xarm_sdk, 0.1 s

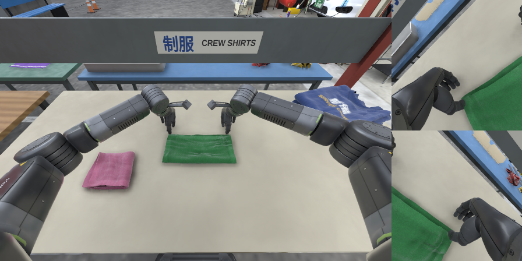R 574 -137 841, -18 -2 -98, 98 7 -18, 37, tips 15 21 124, 21 73 126, 4 73 125, -12 73 121, -27 76 109. L 574 113 841, -19 2 -98, -98 6 19, 37, tips 15 -21 124, 21 -73 126, 4 -73 125, -13 -73 121, -27 -75 109. Base. Head 0 45. Camera 105 0 1355, 66 0 -75, 0 -100 0
right.set_servo_cartesian([574.2, -136.7, 841.0, -169.5, 0.1, 94.3])
right.set_gripper_position(330)
right.move_thumb(15.1, 20.6, 124.1)
right.move_index(20.7, 72.8, 125.6)
right.move_middle(3.9, 72.8, 125.3)
right.move_ring(-12.3, 72.8, 121.1)
right.move_little(-27.0, 75.6, 108.7)
left.set_servo_cartesian([573.7, 113.2, 841.0, 169.2, 0.2, -93.7])
left.set_gripper_position(328)
left.move_thumb(15.2, -21.0, 124.3)
left.move_index(20.8, -72.9, 125.6)
left.move_middle(4.2, -73.0, 125.2)
left.move_ring(-12.6, -73.4, 121.4)
left.move_little(-27.3, -75.2, 108.7)
base.move(0.0, 0.0, 0.0)
head.move(0.0, 45.0)

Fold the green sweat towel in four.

right.set_servo_cartesian([576.6, -136.6, 860.4, -172.4, -0.1, 94.3])
right.set_gripper_position(329)
right.move_thumb(14.9, 19.9, 124.4)
right.move_index(20.5, 73.2, 125.8)
right.move_middle(3.8, 73.1, 125.5)
right.move_ring(-12.3, 72.9, 121.1)
left.set_servo_cartesian([575.3, 112.8, 859.9, 172.3, -0.1, -93.7])
left.set_gripper_position(326)
left.move_thumb(15.1, -21.1, 124.3)
left.move_index(20.8, -73.7, 125.3)
left.move_middle(4.2, -72.6, 124.9)
left.move_ring(-12.5, -73.7, 121.3)
left.move_little(-27.2, -75.2, 108.7)
